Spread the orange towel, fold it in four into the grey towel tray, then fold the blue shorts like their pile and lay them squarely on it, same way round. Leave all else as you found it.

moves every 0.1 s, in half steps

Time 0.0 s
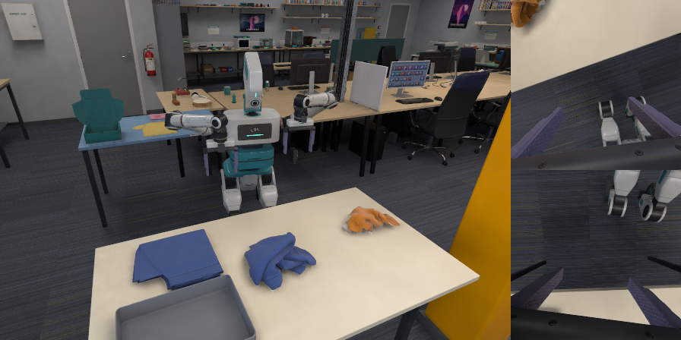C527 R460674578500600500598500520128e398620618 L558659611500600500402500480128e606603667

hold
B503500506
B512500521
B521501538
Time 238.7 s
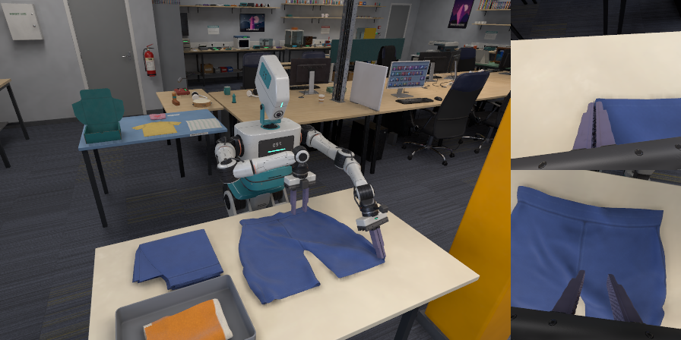C527 R551692524503600492592500539044e474642522 L629714476526586456414500449003e610655581

R542510594507494503500e551480512
R542512594507494503500e554488514
R541516592507494503500e556498515
R539522590507496503500
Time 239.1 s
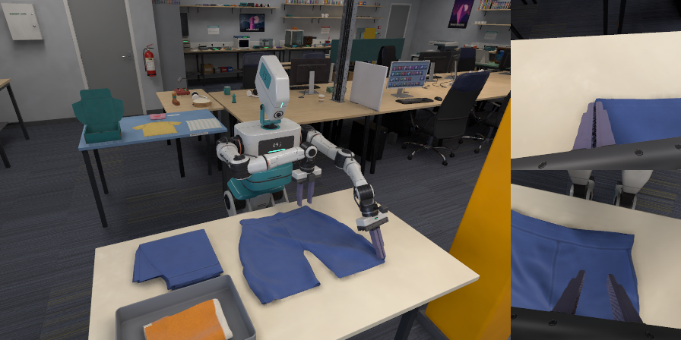C527 R560696545501600496590501543044e487639525 L629714476526586456414500449003e611655581

R534526587506496501500
R529528582506494501500
R524532569
R517536554504498501500
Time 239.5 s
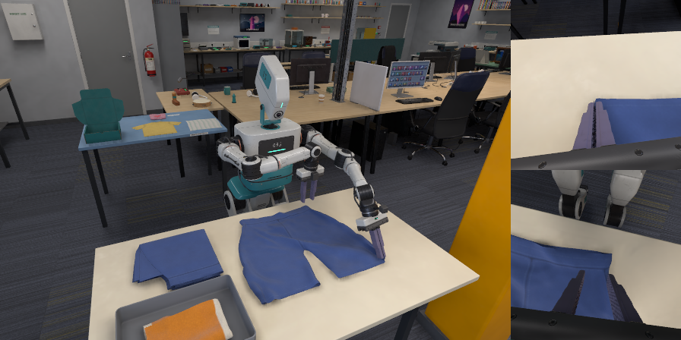C527 R566702561500600499589501546044e498642529 L629714476526586456414500449003e610655581

R510536537
R507530523
R504516511
R501504504
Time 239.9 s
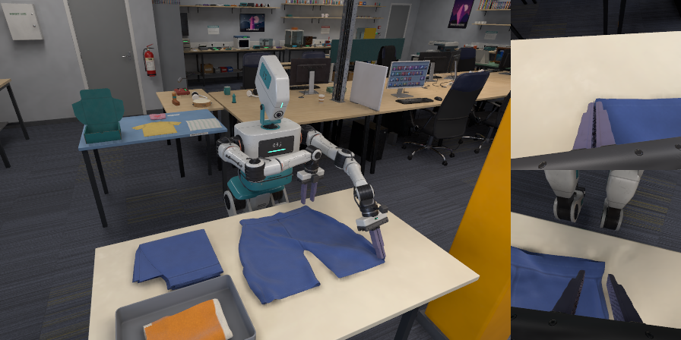C527 R568707566500600500589500546044e502645530 L629714476526586456414500449003e611655581

hold
hold
R502504500
R502510500
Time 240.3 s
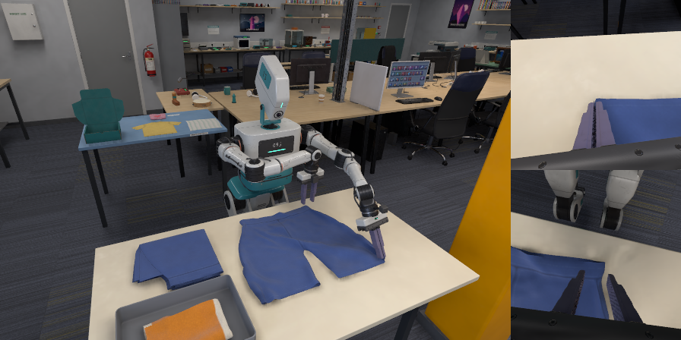C527 R568708566500600501589500546044e501645530 L629714476526586456414500449003e611655581

R502516500
R502522500
R502524502
R502522502
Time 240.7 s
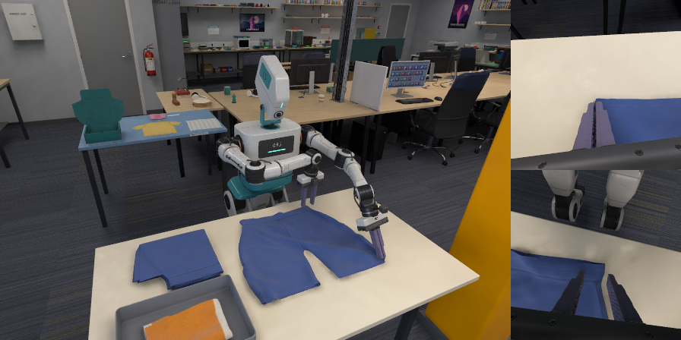C527 R568713566500600501589500546044e502647530 L629714476526586456414500449003e611655581

R502516502498500498500
R502512500
R500506500500500500500
hold
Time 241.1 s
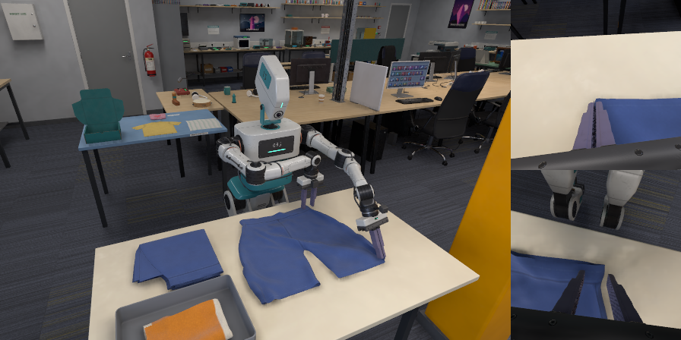C527 R568715566500600500589500546044e502649531 L629714476526586456414500449003e611655581

hold
R500502500
R500504500
R500506500
R500508500
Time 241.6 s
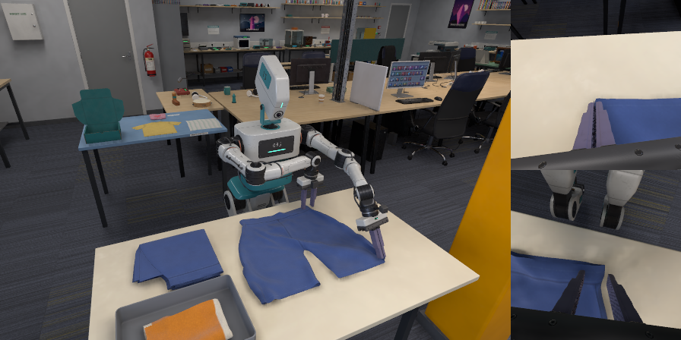C527 R568716566500600500589500546044e502649531 L629714476526586456414500449003e611655581

R500508500
R500508500
R500508500
R500506500
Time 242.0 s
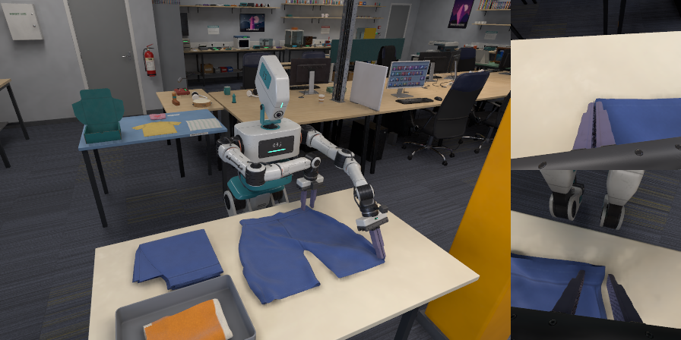C527 R568718566500600500589500546044e502650531 L629714476526586456414500449003e611655581

R500506500
hold
R500500500
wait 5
R500502500502500500496
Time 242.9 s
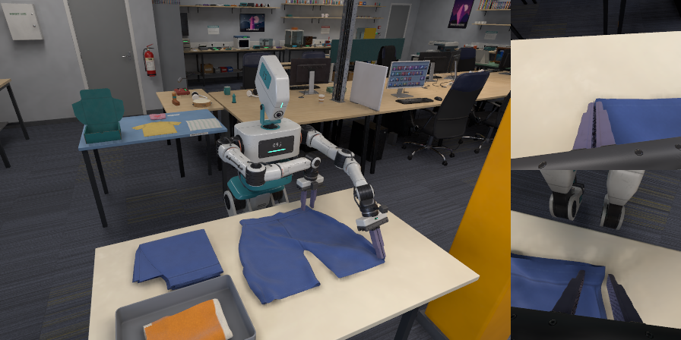C527 R568718566500600500589500546044e502650531 L629714476526586456414500449003e611655581

R498504500502500500492
hold
R498504498500500500488
hold
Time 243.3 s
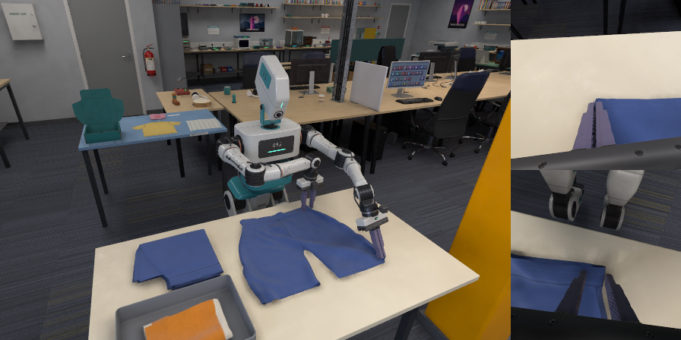C527 R568718566500600500589500546032e502650530 L629714476526586456414500449003e611655581

R500504500500500500490
R498504500500500500490
R498504500500500500495
hold
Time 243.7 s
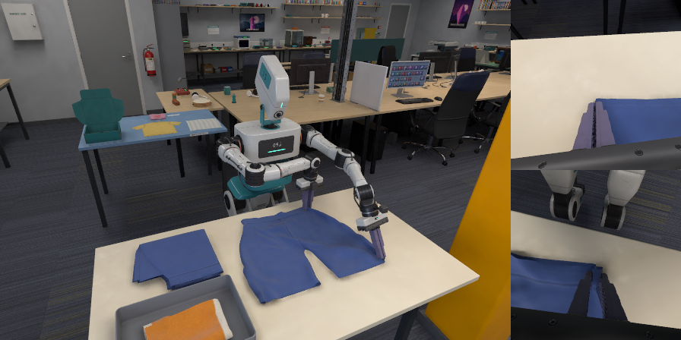C527 R568718566500600500589500546018e501650530 L629714476526586456414500449003e611655581

R500504500502500500493
R498504500
R498504498500500498494
hold
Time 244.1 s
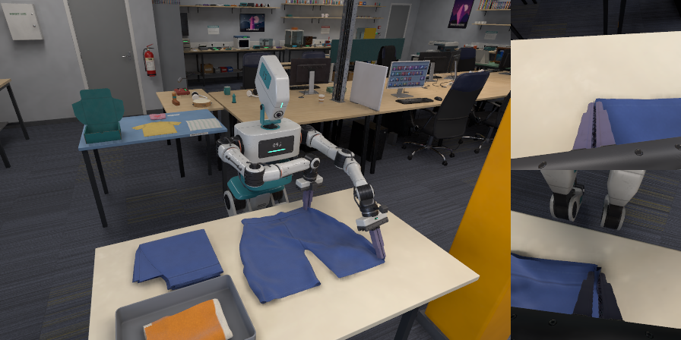C527 R567718565500600500589500546009e501650530 L629714476526586456414500449003e611655581

R498504498500500500495
R496504499500500502495
hold
R498504498500500500500
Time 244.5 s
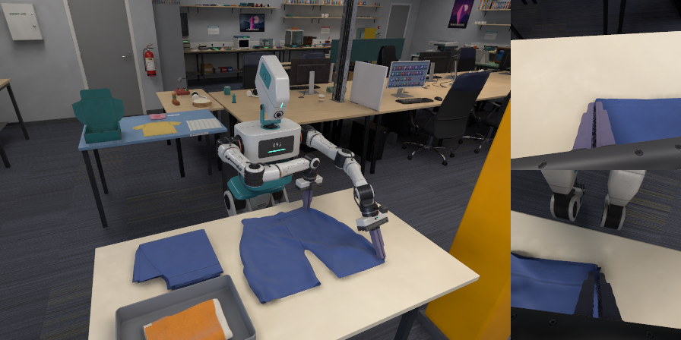C527 R567718565500600500589500546007e501650530 L629714476526586456414500449003e611655581

hold
hold
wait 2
R496500499 L496492499
R493496497 L491482498498500498500
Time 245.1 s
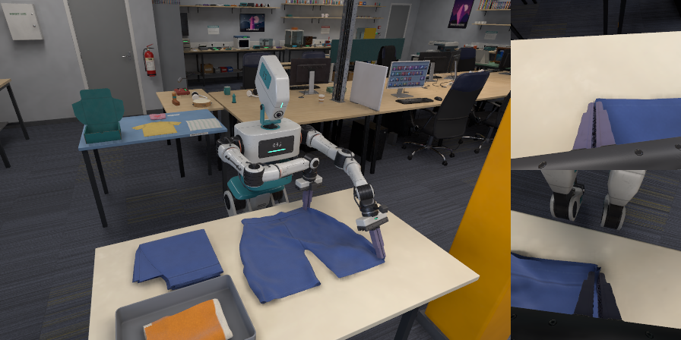C527 R567718565500600500589500546007e500650529 L629714476526586456414500449003e611654581

R491488496 L485472497496502499500
R489478496 L479464496496502499500
R485472495 L474456493495502497500
R480470494 L467450490495502497500
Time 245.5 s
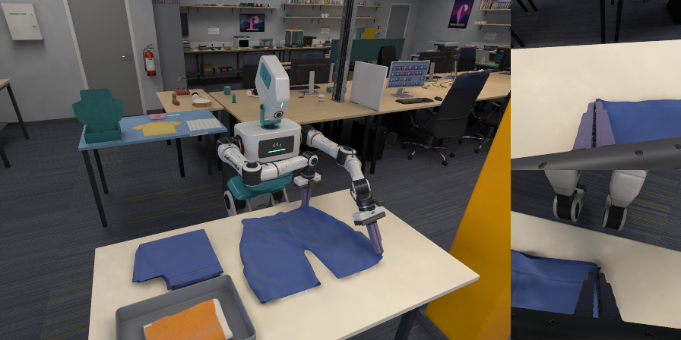C527 R564713564500600500589499546007e498648528 L624706475527584453413500451003e613651582

R478468490502500498500 L465450491493502497500
R475466489501500496500 L465450491493504495500
R471464488503500495500 L467452490493504495500
R469464488503500495500 L463452489493504497500
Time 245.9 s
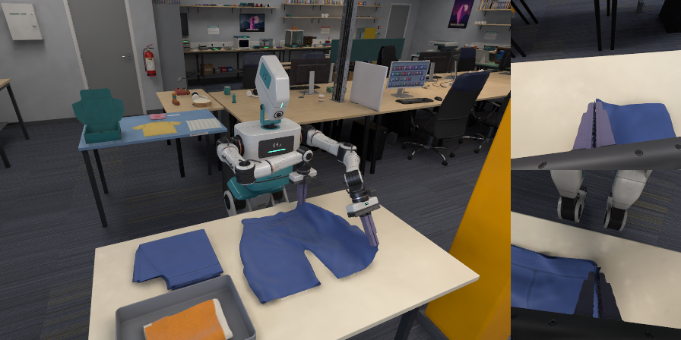C527 R559706562504600501589496546007e490645525 L617695473528580448412500453003e612647582

R467466486503500495500 L461454490493504497500
R467466486503500495500 L463454489493504497500
R464468485503500495500 L463456487493504495500
R464468485503502495500 L460456486493504495500
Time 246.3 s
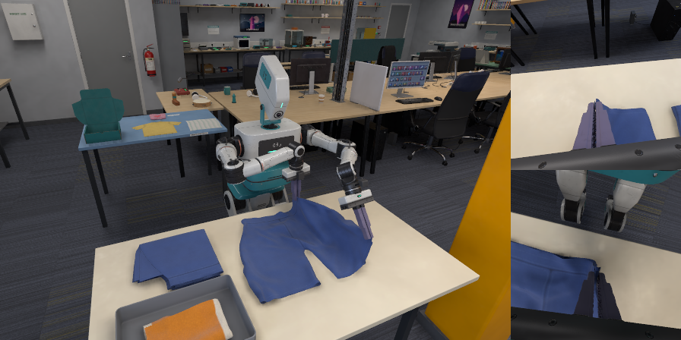C527 R551698559508600504588491546007e479643522 L608685470529577443410500456003e610642581

R462468485503502493500 L456458486493502497500
R462470485503502493500 L459458488493502497500
R464474485503502495500 L461464488495504497500
R469478486503500495500 L467470488496504499500
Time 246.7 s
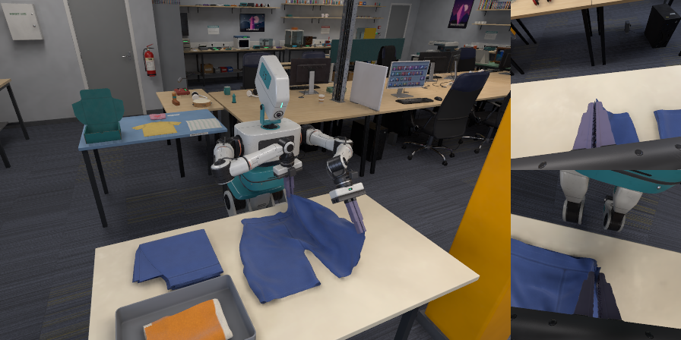C527 R543692555514599506588485544007e467642521 L599676468529573439409500458003e605638579

R476484491 L474478491496502499500
R483490495502500498500 L482486493
R491494496 L491492498
R498498498
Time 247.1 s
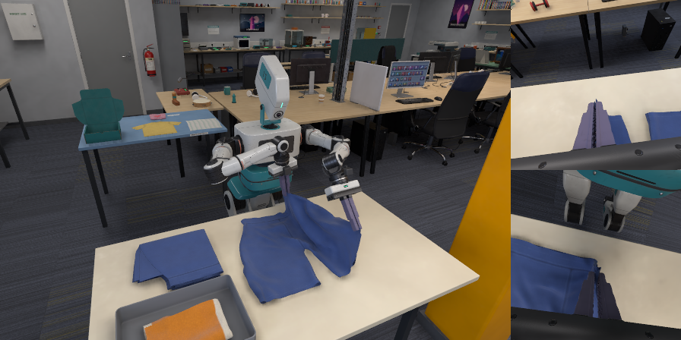C527 R539689554516598507588483544007e461642521 L595672466529572437409500459003e602637578

L500500500
hold
hold
hold
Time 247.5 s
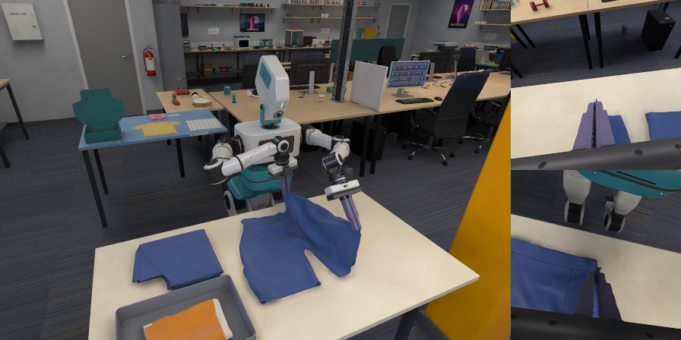C527 R539689554516599507588483544007e461642521 L595672466529572437409500459003e602637578

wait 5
B500500498
B501500489
B504500473
R498500498 L498500498 B506500456
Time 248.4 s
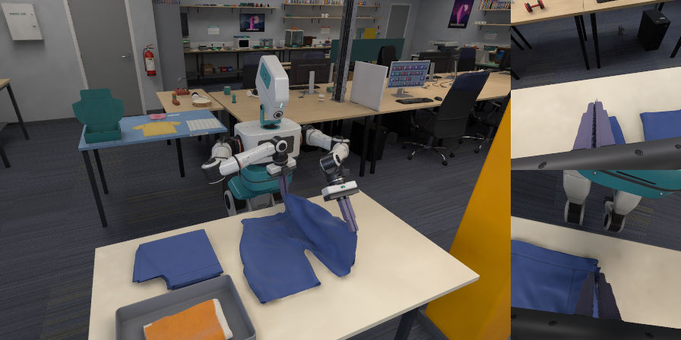C527 R537689553516599506589483542007e457642523 L591672464527572436408500461003e600637574

L495500497 B507500443
R498500500500502500500 B508499438
B508499439
B507500446
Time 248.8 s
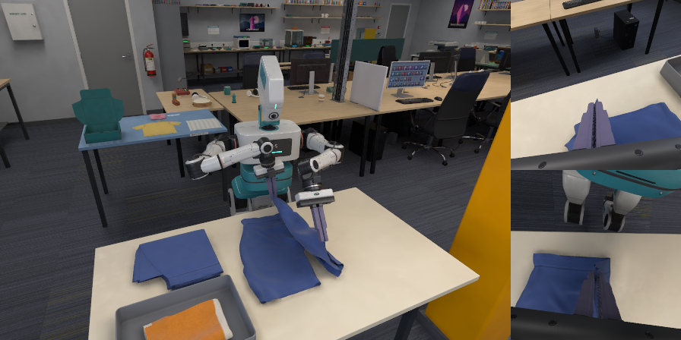C527 R521689546517599503596483523005e438642531 L556672449514572432402500479003e588636556

B505500459
L502500502498502500500 B503500476
hold
R502500500 L506500501
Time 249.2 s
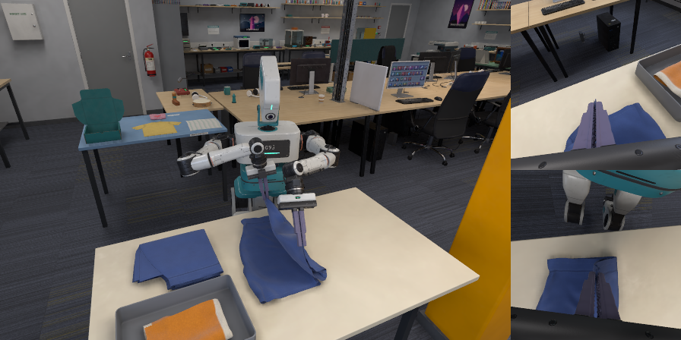C527 R514689544517599501597483515005e431642537 L541672444508572431401500488003e583637548

hold
hold
L498500498
hold
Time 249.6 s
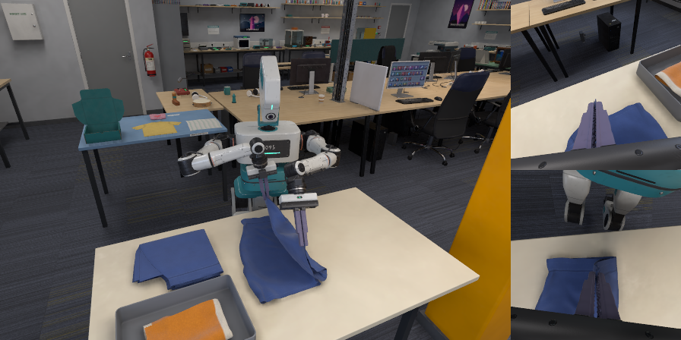C527 R515689545517599501597483515005e431642537 L542672444508572431401500488003e583637549

hold
hold
L500500500
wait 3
L502500502
R502500502 L504500501 B500500498
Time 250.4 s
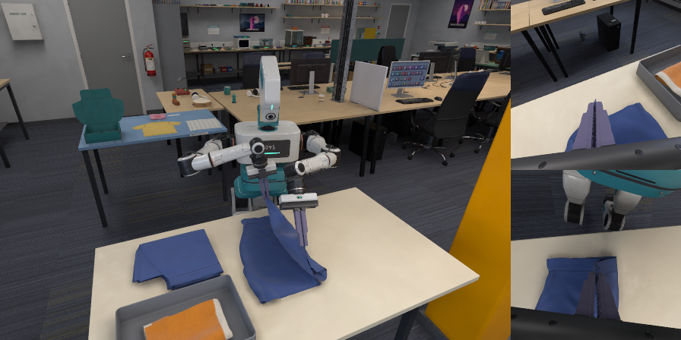C527 R515689544517599501597483515005e431642537 L542672445508572431401500488003e583637549

L506500501 B500500496
R502500502500498500500 L506500501500498500500 B500500494
R504500501 L509500502 B501500493
R506500501500498500500 L513498503500498500500 B501500492
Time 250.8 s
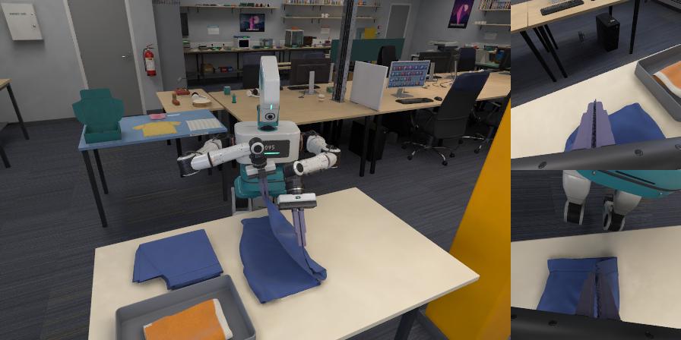C527 R514689545517599501597483514005e430642538 L541672444508572431401500489003e583637547

R508500500500498500500 L517500505500498500500 B501500490
R509500502500498500500 L520500506500498500500 B501500488
R511500502500496500500 L524500505500496500500 B501500487
R513500502500496500500 L528500507500496500500 B501500486
